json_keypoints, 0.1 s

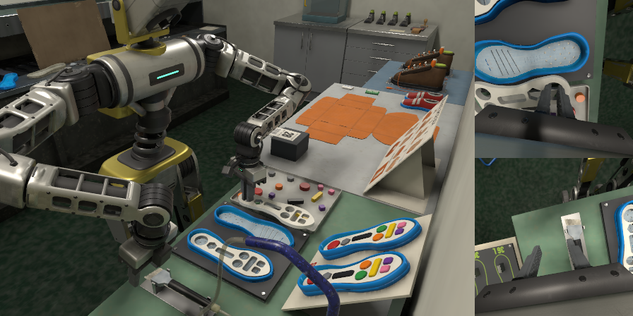R 326 -306 926, -29 -3 -96, -8 100 0, 50. L 303 91 870, 1 0 -100, -96 29 -1, 12. Base. Camera 806 -603 1512, -53 68 -51, 79 61 -1
{"right": {"points": [361.4, -302.3, 1040.8, 328.8, -340.6, 926.3, 323.2, -270.8, 926.0]}, "left": {"points": [302.1, 91.3, 989.8, 287.3, 95.9, 869.7, 318.3, 86.7, 869.9]}, "base": [0.0, 0.0, 0.000]}

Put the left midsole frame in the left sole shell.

{"right": {"points": [361.2, -302.2, 1041.1, 328.7, -340.4, 926.6, 323.1, -270.5, 926.3]}, "left": {"points": [288.3, 75.7, 989.8, 270.3, 81.1, 869.9, 305.7, 70.0, 869.8]}, "base": [-0.1, 0.0, 0.000]}
